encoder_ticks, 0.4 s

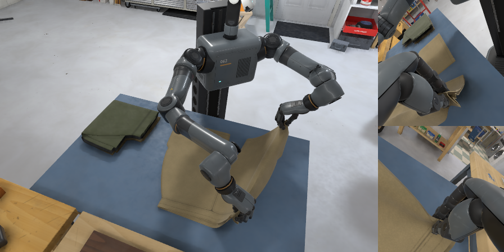R joints 61 52 -39 64 84 -67 -22, 738 -297 897, 0 1 -100, 79 62 0, 1, tips 16 35 124, 24 52 125, 6 53 126, -13 48 121. L joints 66 41 -35 97 114 -102 -57, 495 40 979, 0 0 -100, 64 77 0, 0, tips 14 -37 124, 24 -50 125, 6 -52 125, -13 -48 121. Torso joints 545. Base. Camera 1059 -613 1701, -67 27 -70, 37 93 0
2743,2640,1600,2777,3004,1287,1797,1,16,35,124,24,52,125,6,53,126,-13,48,121,2796,2517,1645,3154,3342,885,1399,0,14,-37,124,24,-50,125,6,-52,125,-13,-48,121,545,0,0,2048

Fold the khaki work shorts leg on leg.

2726,2681,1628,2815,3031,1263,1781,0,23,77,102,22,25,112,6,39,118,-12,48,121,2832,2495,1656,3190,3367,891,1476,0,23,-79,101,22,-26,112,6,-39,118,-13,-48,121,545,0,0,2048
